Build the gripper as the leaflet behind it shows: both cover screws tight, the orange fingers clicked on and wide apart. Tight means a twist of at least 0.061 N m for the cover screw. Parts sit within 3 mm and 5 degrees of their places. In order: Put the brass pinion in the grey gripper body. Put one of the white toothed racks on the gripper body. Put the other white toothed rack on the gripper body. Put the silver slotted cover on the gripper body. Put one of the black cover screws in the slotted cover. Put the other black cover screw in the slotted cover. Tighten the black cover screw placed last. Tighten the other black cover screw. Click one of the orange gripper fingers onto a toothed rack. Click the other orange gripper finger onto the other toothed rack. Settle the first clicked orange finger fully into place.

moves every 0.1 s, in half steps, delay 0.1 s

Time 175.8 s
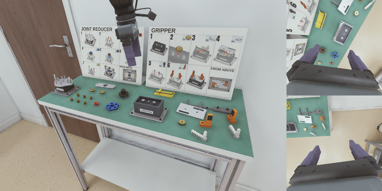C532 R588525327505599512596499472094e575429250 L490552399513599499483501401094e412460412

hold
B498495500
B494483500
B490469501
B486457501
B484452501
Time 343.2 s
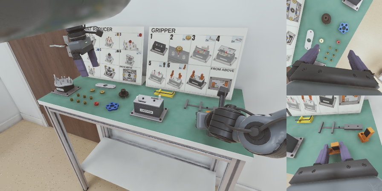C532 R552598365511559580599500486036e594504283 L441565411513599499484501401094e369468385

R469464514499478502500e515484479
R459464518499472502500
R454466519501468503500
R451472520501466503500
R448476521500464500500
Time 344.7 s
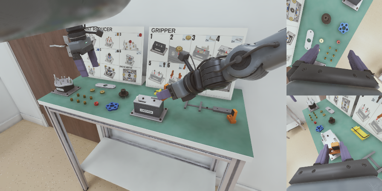C532 R513578379441559555570504571036e595489297 L441565411513599499484501401094e369468385

R453490516499464502500
R455494513500468500500
R461496512500472500500
R469498509497478501500
R479498508498484499500
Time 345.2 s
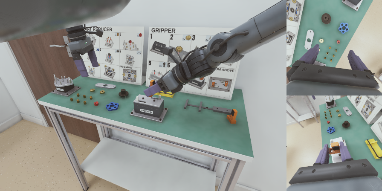C532 R500576383426560532544505590036e587486313 L441565411513599499484501401094e369468385

R488498505500490500500
hold
hold
hold
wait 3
R487502506500502500500
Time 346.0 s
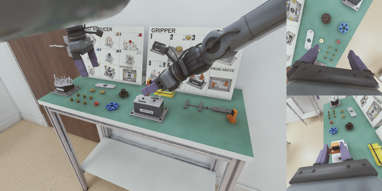C532 R499576383425560529540505592036e585486315 L441565411513599499484501401094e369468385

R472504512
R462504517499502502500
R461506519
R471508513498502499500
R482508508
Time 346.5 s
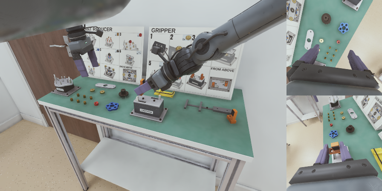C532 R490578387425559530541506591036e580489319 L441565411513599499484501401094e369468385

R494510503500500500500
R497514501
R500512500
R500510500
hold
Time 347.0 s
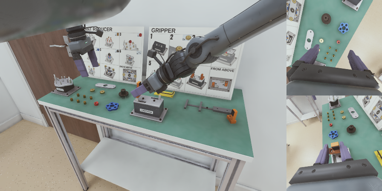C532 R489580388425560530541507591036e578491320 L441565411513599499484501401094e369468385

hold
hold
R500502500
R500506500
R500508500
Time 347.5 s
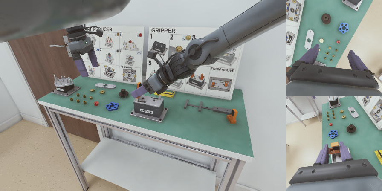C532 R489581388425560530541507591036e578492320 L441565411513599499484501401094e369468385

R500510500
R500510500
R500508500
hold
hold
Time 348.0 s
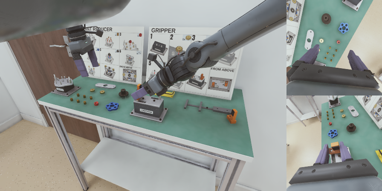C532 R489583388425559530541507591036e577493320 L441565411513599499484501401094e369467385

R498502499
R498500499
R498498499e499492506
R500496500
R500494500
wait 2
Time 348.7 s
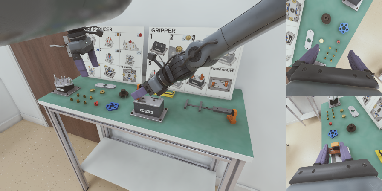C532 R489583388425559530541506591036e577492321 L441565411513599499484501401094e369468385

R500500500
R500502500
hold
R502504501
hold
R502502501
R502502501
R502504501500500500514
R502504501500500500511
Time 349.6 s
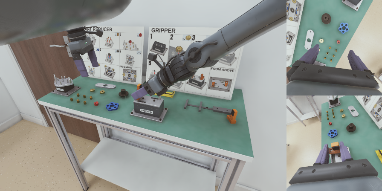C532 R489583388425559530541507591036e577492321 L441565411513599499484501401094e369468385

hold
hold
hold
hold
hold
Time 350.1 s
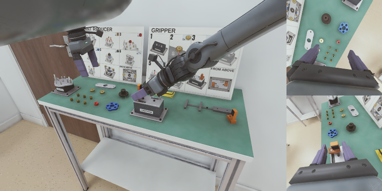C532 R489584388425559529541507591047e577492321 L441565411513599499484501401094e369468385

hold
R505492499500502500500
R514484496500504500513
R529482494500510500500
R545482491500518500500
R561484487501524498500
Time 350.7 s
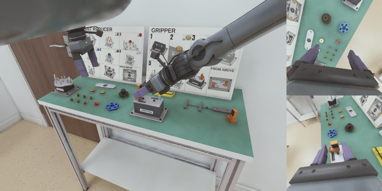C532 R492581387426559533545507589047e580490318 L441565411513599499484501401094e369468385

R576488485501528498500
R585494483503532499500
R588498480503534499500
R588500480501534498500
R590502481501534498500e532492438
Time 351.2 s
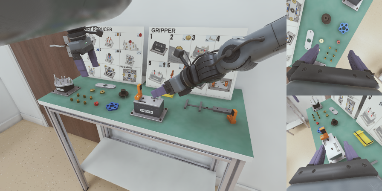C532 R514578383439560553568505573060e594488301 L441565411513599499484501401094e369468385

R592504482503534499500
R592504482503534499500
R591506480501534498500
R591508480501534498500
R591508480501534498500
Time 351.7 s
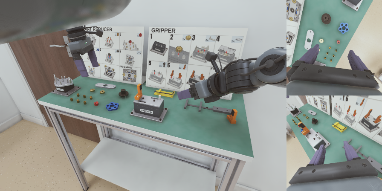C532 R542579377463559572590503544060e602487280 L441565411513599499484501401094e369468385

R590510477501532498500e509496457
R592512478501534498500e507496465
R591514480501534498500
R584516480501530498500
R574514481501526498500
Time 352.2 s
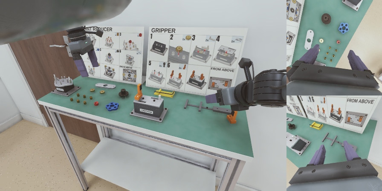C532 R565582372486559579599501516060e604487271 L441565411513599499484501401094e369468385

R558512485501522498500
R541508489501516498500
R519506495500508500500
R507502500
hold
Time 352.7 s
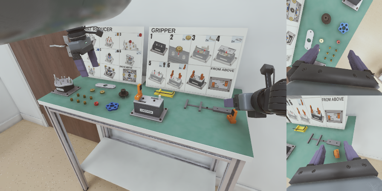C532 R579585368501559581600500499060e604488267 L441565411513599499484501401094e369468385

hold
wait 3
R499506506500500500472
R498514515
R499526518498498499500
R500536516
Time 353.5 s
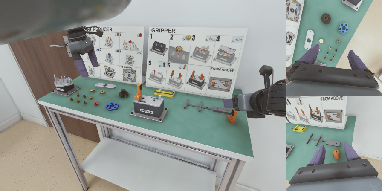C532 R579587370501559581600500499058e603490270 L441565411513599499484501401094e369468385

R500542512501498498500
R500544504
R500540500500500500500
R500532500e491516520
R500522500
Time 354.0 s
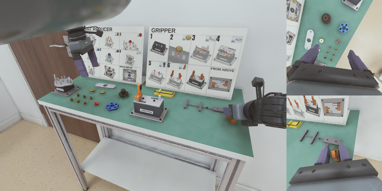C532 R579598372500559581600500500032e600497276 L441565411513599499484501401094e369468385

R500512500
hold
hold
R500500500500500500468
hold
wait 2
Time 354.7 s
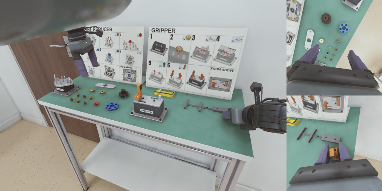C532 R579601372500559581600499500032e599498277 L441565411513599499484501401094e369468385

hold
hold
hold
hold
R493490500500502500500
R483480501500504500500
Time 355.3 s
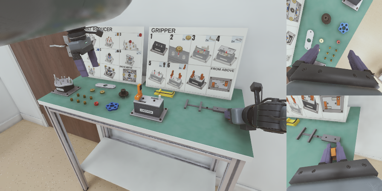C532 R579600372500559581600499500018e599498277 L441565411513599499484501401094e369468385

R469472505498506499500
R452468506499510497500
R430464508499516497500
R413462509501520498500
R407462512500522496500
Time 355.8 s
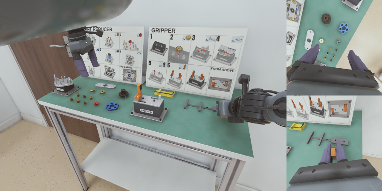C532 R565592374510559580599498489018e598498279 L441565411513599499484501401094e369468385

R405462511500522496500e469532552
R405462511499522497500e461534565
R407464512499522497500
R411466510499520497500
R421470507499518497500
